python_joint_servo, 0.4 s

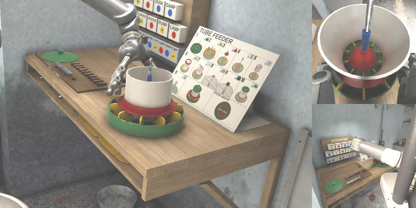R joints -68 76 -71 96 23 49 140, 677 45 944, 30 -62 -72, -89 -45 2, 152, tips 0 -92 177, 30 111 168, 0 90 179, -30 108 169. Torso joints 802. Camera 703 -1223 1433, 2 92 -40, 100 2 10
arm.servo_j([-1.179, 1.325, -1.242, 1.682, 0.400, 0.859, 2.449])
arm.gripper.move(0.152)
arm.move_thumb(0.000, -0.092, 0.177)
arm.move_index(0.030, 0.111, 0.168)
arm.move_middle(0.000, 0.090, 0.179)
arm.move_ring(-0.030, 0.108, 0.169)
torso.move(0.802)

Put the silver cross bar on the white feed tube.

arm.servo_j([-1.260, 1.201, -1.285, 1.740, 0.317, 0.890, 2.400])
arm.move_thumb(0.000, -0.090, 0.176)
arm.move_index(0.030, 0.124, 0.158)
arm.move_middle(0.000, 0.088, 0.179)
arm.move_ring(-0.030, 0.125, 0.157)
